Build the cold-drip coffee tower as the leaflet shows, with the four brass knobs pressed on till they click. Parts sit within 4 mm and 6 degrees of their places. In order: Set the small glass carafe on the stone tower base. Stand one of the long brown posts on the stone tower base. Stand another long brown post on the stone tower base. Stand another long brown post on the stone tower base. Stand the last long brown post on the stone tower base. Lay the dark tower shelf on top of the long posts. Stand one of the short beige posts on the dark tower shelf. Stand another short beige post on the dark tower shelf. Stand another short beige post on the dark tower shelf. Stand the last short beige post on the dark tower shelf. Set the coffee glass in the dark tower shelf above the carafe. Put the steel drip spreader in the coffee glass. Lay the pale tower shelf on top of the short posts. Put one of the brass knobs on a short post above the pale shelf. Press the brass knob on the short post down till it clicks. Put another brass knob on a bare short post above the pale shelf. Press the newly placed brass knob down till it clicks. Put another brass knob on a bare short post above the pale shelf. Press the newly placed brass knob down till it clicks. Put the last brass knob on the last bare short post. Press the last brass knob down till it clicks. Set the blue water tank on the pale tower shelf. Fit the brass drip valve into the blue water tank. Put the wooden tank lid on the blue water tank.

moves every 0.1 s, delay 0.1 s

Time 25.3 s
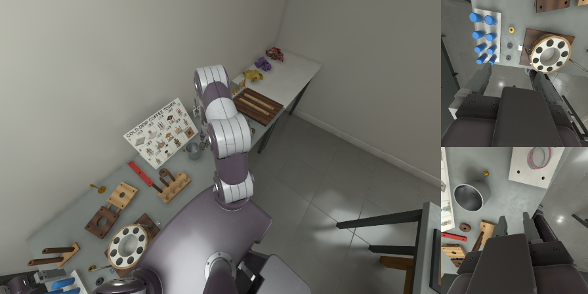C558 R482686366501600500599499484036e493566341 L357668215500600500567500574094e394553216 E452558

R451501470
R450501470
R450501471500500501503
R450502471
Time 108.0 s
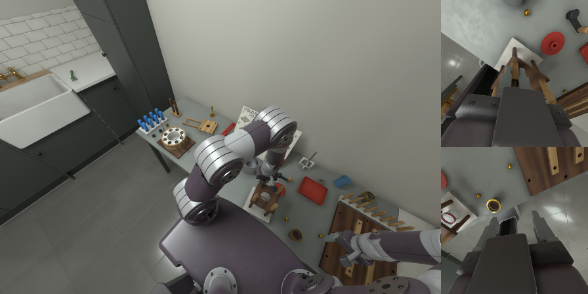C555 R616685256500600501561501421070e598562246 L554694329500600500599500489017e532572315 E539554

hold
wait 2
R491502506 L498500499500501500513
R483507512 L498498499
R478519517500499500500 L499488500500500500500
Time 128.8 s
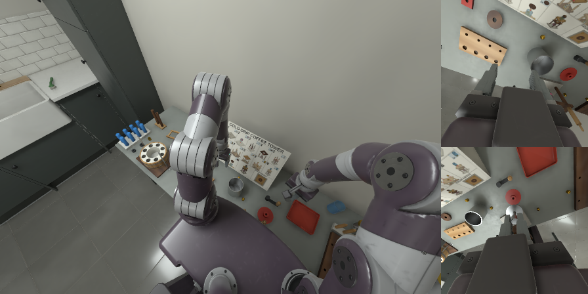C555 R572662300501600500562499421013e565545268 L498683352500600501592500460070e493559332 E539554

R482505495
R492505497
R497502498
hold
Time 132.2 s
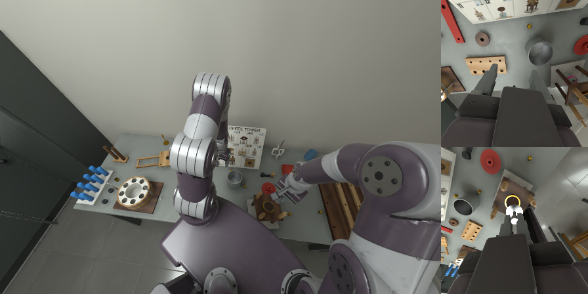C555 R563663299500600500562500422013e560544268 L498683352500600501592500460070e493559332 E539554

hold
hold
R497510496
R494521494
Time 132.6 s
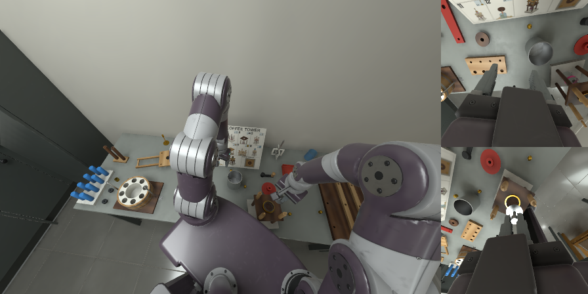C555 R563663299500600500562500421013e560545268 L498683352500600501592500460070e493559332 E539554

R494530494
R496533496501500500500
R497529497
R499521498
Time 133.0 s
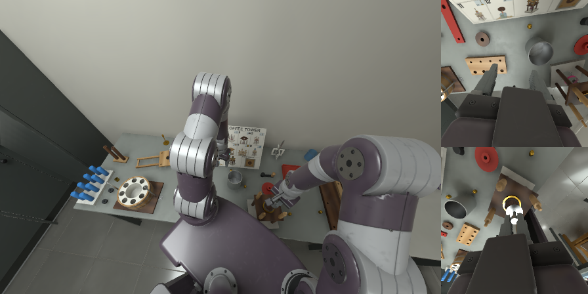C555 R561676297500600500562500421013e560552276 L498683352500600501592500460070e493559332 E539554

R500511497
R500503498
hold
hold
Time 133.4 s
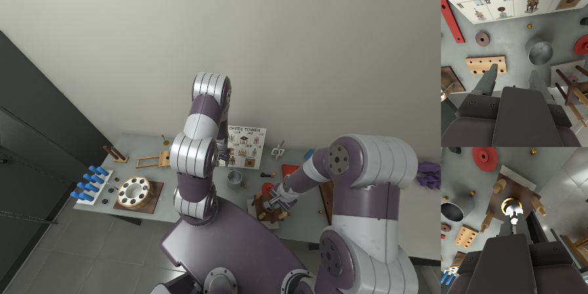C555 R561680297500600500562500421013e560556281 L498683352500600501592500460070e493559332 E539554

R498503500
R496507501
R495508502
R496507501
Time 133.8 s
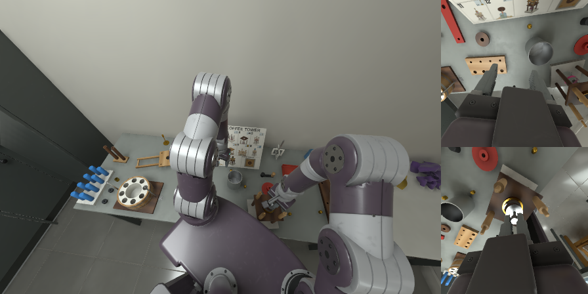C555 R560682298500600500562500421013e559558282 L498683352500600501592500460070e493559332 E539554

R497507499
R499508499
R500508499
R501509499
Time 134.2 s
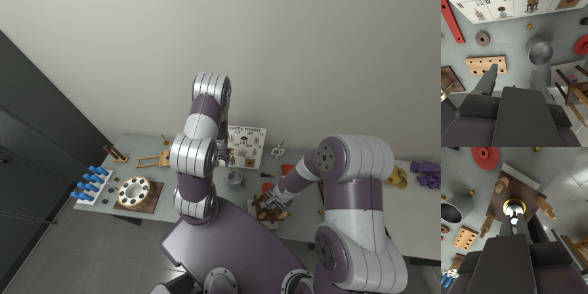C555 R559686298500600500562500421013e559561285 L498683352500600501592500460070e493559332 E539554

R501512498
R500516498
R500514498
R500509498
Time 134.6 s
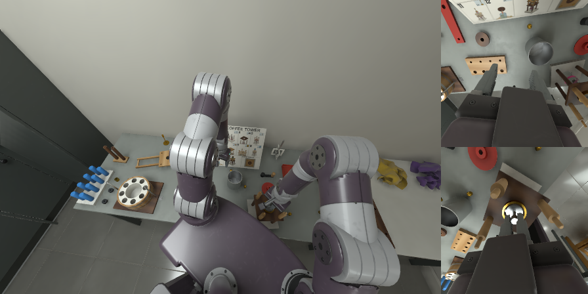C555 R559692298500600500562500421013e559566288 L498683352500600501592500460070e493559332 E539554

R500504499
hold
hold
hold
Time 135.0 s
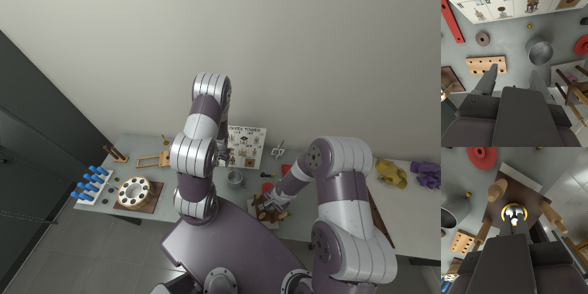C555 R559693298500600500562500421013e559568290 L498683352500600501592500460070e493559332 E539554

R501501499500500500513 L490495502500503500500
R500498498 L478493506500506500500
R500488499500502500500 L465497510500510500500
R500473499500505500500 L457504513500512500500
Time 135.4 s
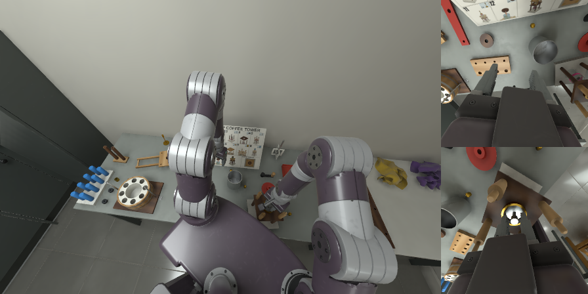C555 R559693298500600500562500421026e559568289 L492681353500600500589500455070e490558332 E539554

R504461500500507500500 L452510513500513501500
R509456500500508500500 L450514514501514501500
R519462500500508500500 L451518514501514501500
R529474500500508500504 L452520514500514501500
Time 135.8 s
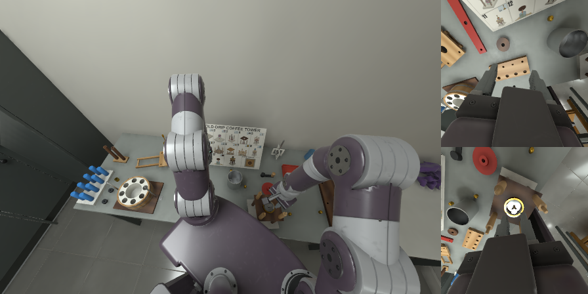C555 R562677299500600501553501415026e560556280 L473686360501600500579499438070e477562337 E539554

R541490500500509500500 L452521514500515501500
R550504501500510500500 L452522515501515501500
R554516500499510500500 L453523514501514501500
R554523500499510499504 L453524514501514501500
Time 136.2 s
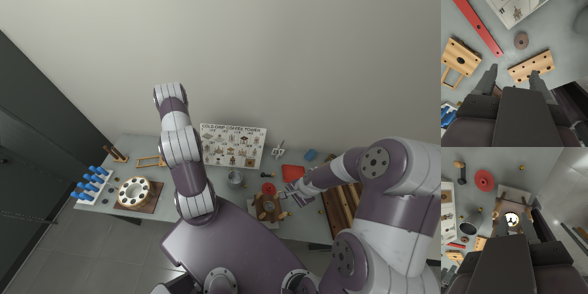C555 R579674299499600501542501409030e570553275 L453696366501600500564499423070e462572342 E539554

R552528500500511499500 L453524513501514501500
R550532499500511499500 L453525513501514502500
R548534499500511499500 L454525513501514502500
R548535499500510499503 L455526513500514501500
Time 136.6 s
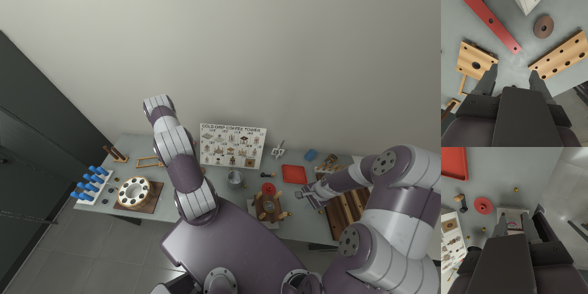C555 R600686300499600500528500404034e586563279 L434706372501600500547499412070e449584345 E539554

R547537500501510499500 L455526514500515501500
R546538500501511499500 L455526513501515501500
R545538499500511499500 L459524512501513501500
R544539499500511499500 L464521510501511501500
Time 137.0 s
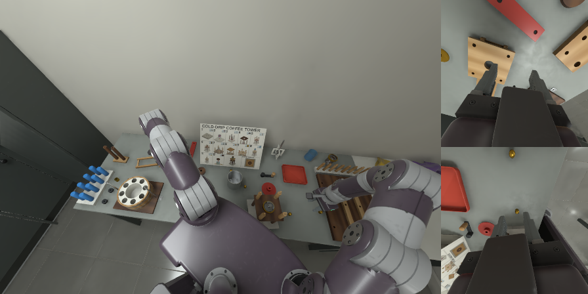C555 R619701301499600500513500401037e601579280 L416717378501600499528499404070e439601345 E539554

R543540499501511498500 L473516507501508501500
R543540500501510498500 L481511505501506501500
R540538499500509499500 L490505503
R535534500500509499500 L497501500501501501500
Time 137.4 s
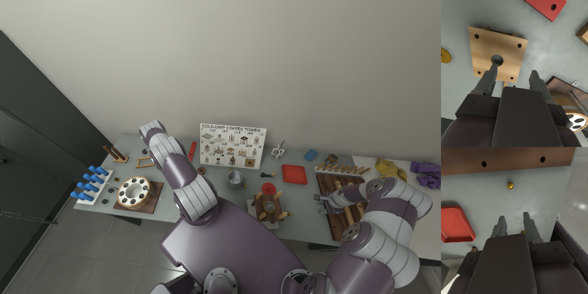C555 R637718302499600500498500400037e612599278 L406724381501600499518499402070e433614344 E539554

R526527499501507499500
R518519499501505499500
R510509499
hold
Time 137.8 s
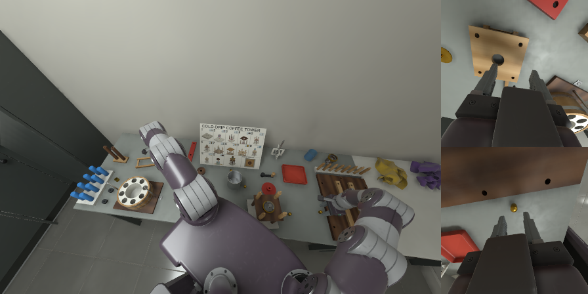C555 R646728302499600500489500401037e615614275 L405724381500600500517500401070e433615344 E539554

R501500499
hold
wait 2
L501498499
hold
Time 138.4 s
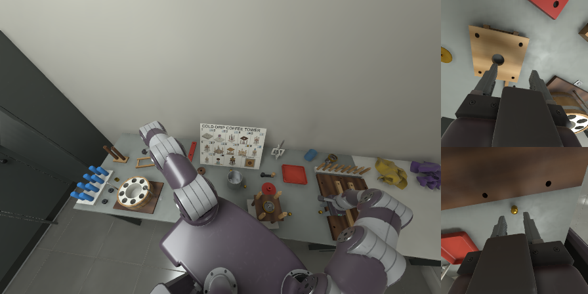C555 R647728302500600500489500401037e616616275 L405724381500600500517500402070e433615344 E539554

hold
hold
L501509499
L501520500500501500500
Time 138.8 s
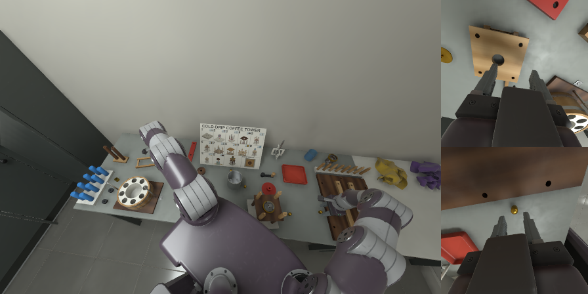C555 R647728302500600500489500401037e616616275 L405724381500600500517500402070e433614344 E539554

L500525500
L500522501
L500517500
L501513498
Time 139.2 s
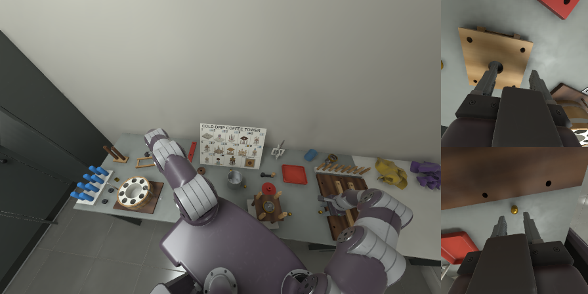C555 R647728302500600500489500401037e616616275 L406734382500600500516500401070e434625344 E539554

L500511498
L500510499
L500506499
hold
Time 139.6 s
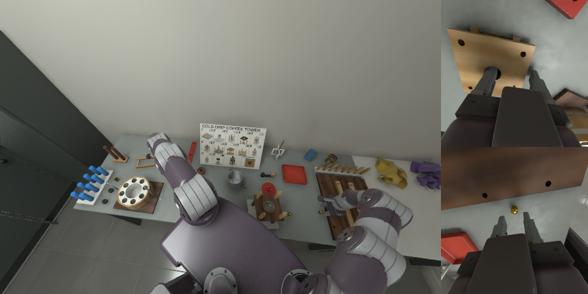C555 R647728302500600500489500401037e616616275 L406739382500600500516500401070e434631343 E539554

hold
L500498499500500500460
L500498499500500500460
L500499499500500500460
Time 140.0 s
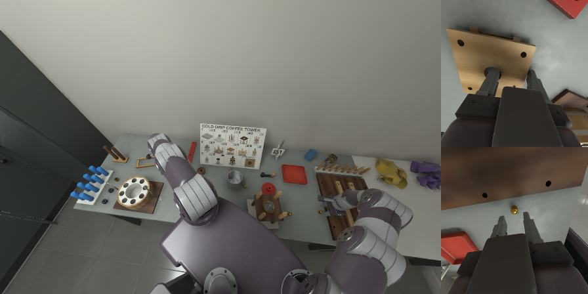C555 R647728302500600500489500401037e616616275 L405739382500600500516500401047e435632343 E539554

L500499499500500500490
L500499499500500500490
L500499499500500500490
Re501500500 Le503504497
L501497499
L503487497
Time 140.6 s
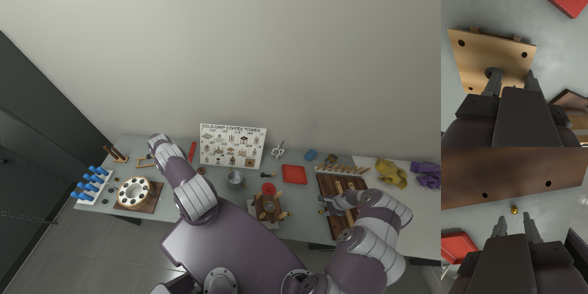C555 R647728302500600500489500401037e616616275 L405739382500600500516500401047e435633343 E539554

L506475496
L516467490
L529465483500501500500
Re501500500 L539465477e517449497
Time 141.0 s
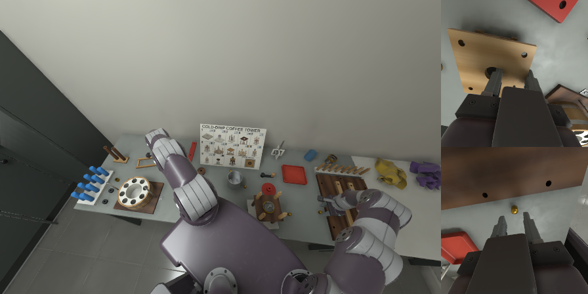C555 R647729302500600500489500401037e616617275 L409732380500600500516500401047e435622344 E539554

L544467475500502499500
L546470474
L546472473499501499500
L547473473499501499500
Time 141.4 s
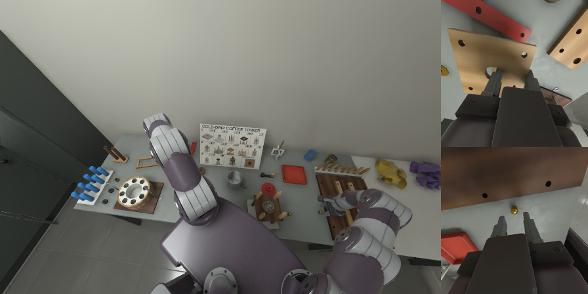C555 R647729302500600500489500401037e616616275 L426719371499600501514501401047e443601343 E539554

L547474472499502499500
L548475472
L549476472
L549476472500501499500
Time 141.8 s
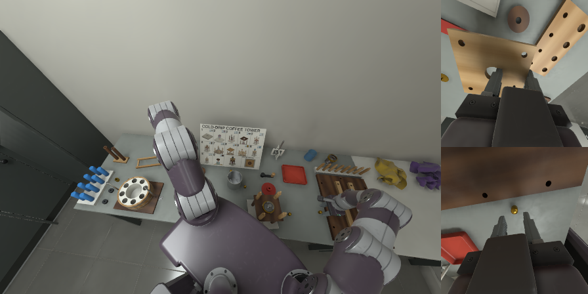C555 R647729302500600500489500401037e616616275 L445709360499600500513500401047e454586340 E539554

L549476472500502499500
L549477472
L549478472499502499500e537478482
L549478472e539480474
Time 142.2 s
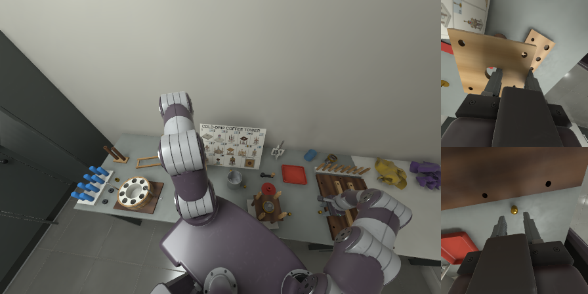C555 R647729302500600500489500401037e616616276 L465699350500600501511501401047e468574336 E539554

L549478471e539481469
L549478471500501500500e538482469
Re501501500 L549479472500502499500e537481473
Re500501501 L550480472499502499500e535482474
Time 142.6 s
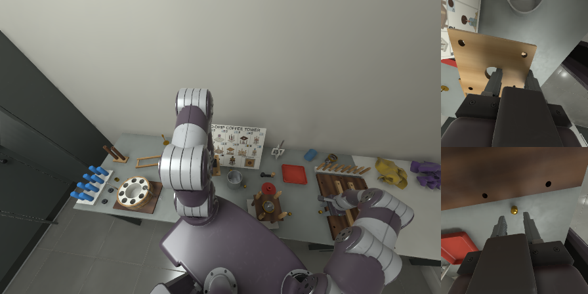C555 R647728302500600500489500401037e616615276 L485690339499600501509501400047e484565325 E539554

L550481472
L550481472499501499500
L551480471500502499500
L551481470
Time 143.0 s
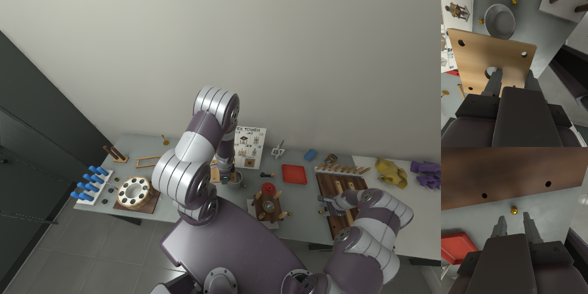C555 R647728302500600500489500401037e616615276 L505683328499600500507500400047e498557314 E539554

L551482471499502499500
L551483471
L551484471499501499500
L550485470499501499500
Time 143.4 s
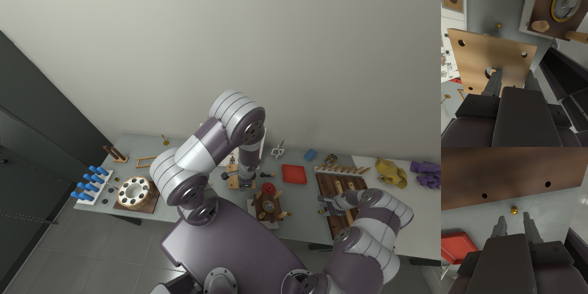C555 R647728302500600500489500401037e616615276 L526676317499600501505501400047e507553303 E539554

L550486470499502499500
L550488470499502499500
L550491471
L546495474499501499500
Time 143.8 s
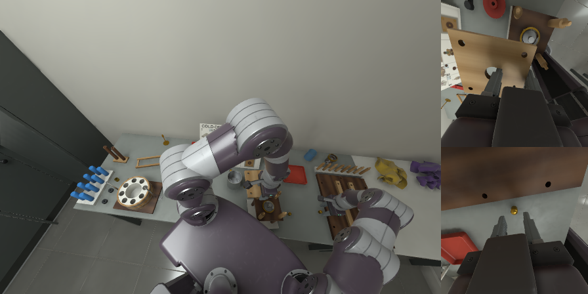C555 R646728302500600500489500401037e616615276 L547670305499600501503501400047e515552294 E539554

L538501478
L525508485500501499500
L513512492
L504509497
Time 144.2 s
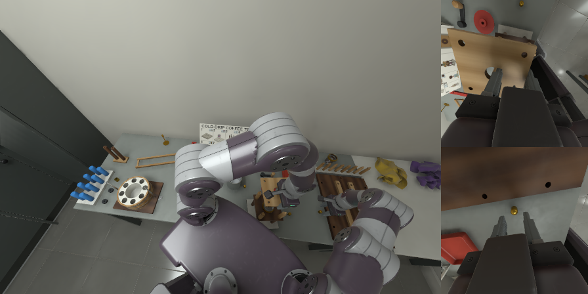C555 R646728302500600500489500401037e615615276 L562671297499600500502500400047e524556290 E539554

hold
hold
hold
hold
